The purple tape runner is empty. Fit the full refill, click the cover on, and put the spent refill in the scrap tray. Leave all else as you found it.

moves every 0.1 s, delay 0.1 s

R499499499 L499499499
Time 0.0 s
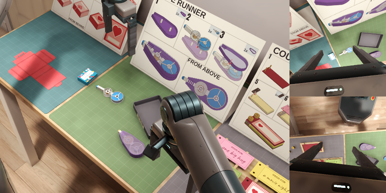C549 R522712368500600500441500581128e544658287 L483707489500600500559500419128e400653501

B499499505
B496496518
B493492536
B490488551
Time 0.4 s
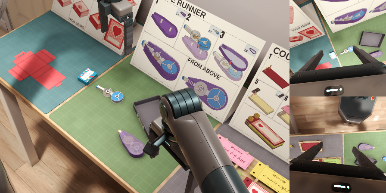C549 R521713371500600500438500579128e545658289 L478707491499600500562500421128e396653500

B488485560
B487484564
L500499499 B488485563
R500500500 B489487557
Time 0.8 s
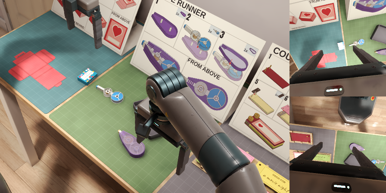C549 R514712385500600500425500566128e552658308 L450707495500600500575500434128e369653491

B492490544
B495494528
hold
hold
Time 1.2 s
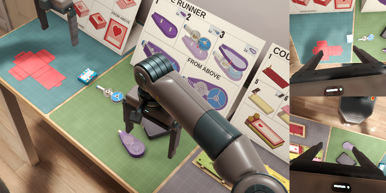C549 R508712394500600500418500557128e555658325 L432707496500600500582500443128e350653481

hold
hold
hold
R498500501500505500460
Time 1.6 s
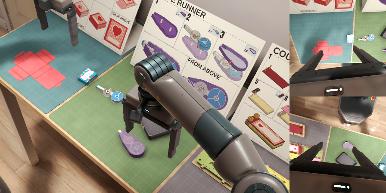C549 R508713394500600500418500557128e555658325 L432707496500600500582500443128e349653480

R496502504500511500460
R493504508500520500460
R491505511500528500466
R489506513500534500500e495493516
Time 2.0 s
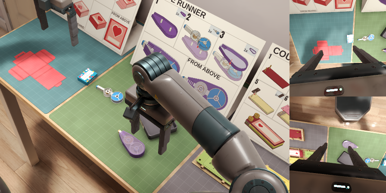C549 R506714397500600500432500573073e555658328 L432707496500600500582500443128e349653480

R488507514500537500500e494491517
R487507514500538500500
R487507514501538500500
R488507514501538500500
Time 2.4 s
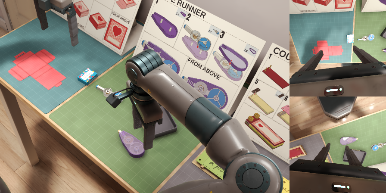C549 R502717402500600500472500596064e552654334 L432707496500600500582500443128e349653480

R488508514500539500500
R488507515500539500500e492491518
R487507515500539500500
R488507514501538499500
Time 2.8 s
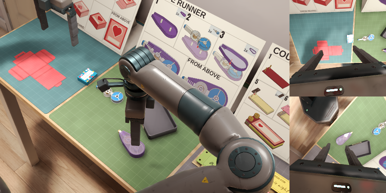C549 R499719407500600499514501599064e551653339 L432707496500600500582500443128e349653480

R488508513501538500500
R489509513501538500500
R491511511500537500500e492495516
R492516510500530500500
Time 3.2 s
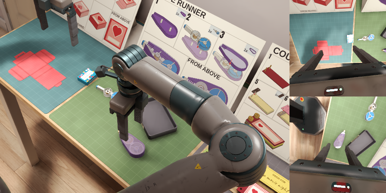C549 R494723412500600500563500578064e547649346 L432707496500600500582500443128e349653480

R493521508500521500500
R494524506501511500500
R497524502
R499517500
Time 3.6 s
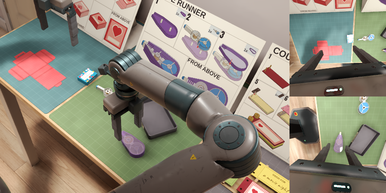C549 R492731415500600500576500565064e546651350 L432707496500600500582500443128e349653480

hold
hold
R499500499
hold
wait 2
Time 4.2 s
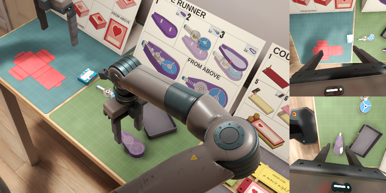C549 R492734415500600500576500565064e546653351 L432707496500600500582500443128e349653480

hold
hold
hold
R499498498
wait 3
R500510502500500500496
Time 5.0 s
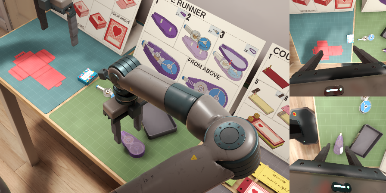C549 R492733415500600500576500565064e546653351 L432707496500600500582500443128e349653480

R501520504
R501527504e501513509
R501525502e500511508
R500518500e500509506
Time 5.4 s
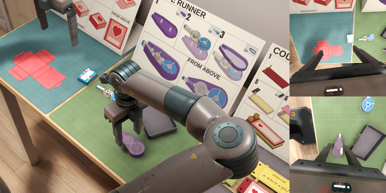C549 R492740416500600500576500565060e547656353 L432707496500600500582500443128e349653480

R500511499e501509504
hold
hold
R499500500
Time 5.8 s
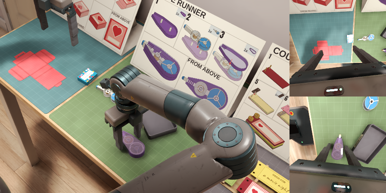C549 R492745416500600500576500565060e547658354 L432707496500600500582500443128e349653480

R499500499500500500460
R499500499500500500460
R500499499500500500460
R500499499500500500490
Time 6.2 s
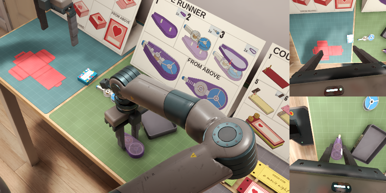C549 R492745416500600500576500565043e547658354 L432707496500600500582500443128e349653480

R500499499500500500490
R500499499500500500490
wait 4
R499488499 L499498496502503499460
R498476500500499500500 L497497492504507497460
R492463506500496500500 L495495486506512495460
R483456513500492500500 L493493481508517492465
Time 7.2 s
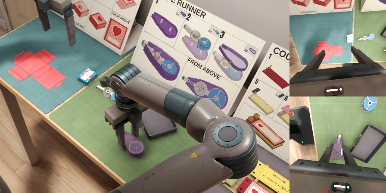C549 R492741416500600500576500565043e547657353 L432707495501600502580500440095e348653480

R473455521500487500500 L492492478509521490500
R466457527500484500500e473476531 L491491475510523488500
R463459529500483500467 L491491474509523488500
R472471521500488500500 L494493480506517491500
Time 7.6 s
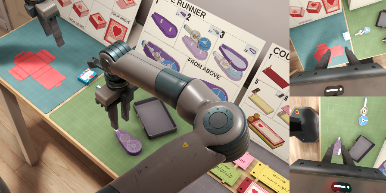C549 R484726423500600500566500575033e540649360 L429705488514598511564500423060e336654479

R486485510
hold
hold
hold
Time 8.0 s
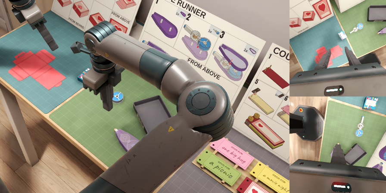C549 R477719429500600499558500581000e534645366 L428703484523596514551500414060e329656478

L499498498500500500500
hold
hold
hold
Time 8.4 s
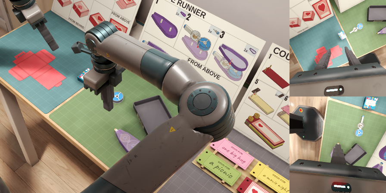C549 R477719429500600499558500581000e534645366 L428703484523596514551500414060e329656478

R505505495500502500540
R510511490500504500540
R518519484500507500540
R523525480501509500534
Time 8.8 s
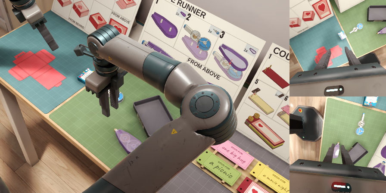C549 R479721427500600499561500580040e536646365 L428703484523596514551500414060e329656478

R526528478501511500500
R526529478501511500500
R520525482500508500500
R513520487500505500500
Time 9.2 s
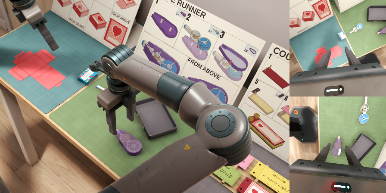C549 R488732420500600500570500571062e543651357 L428703483523596514551500414060e329656478

R506511494
hold
R500500499500501500500
hold
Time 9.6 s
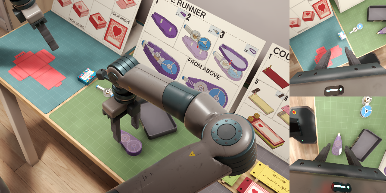C549 R491736418500600500572500569062e546654354 L428703483523596514551500414060e329656478

R500500499
hold
hold
hold
R499508500e499502504
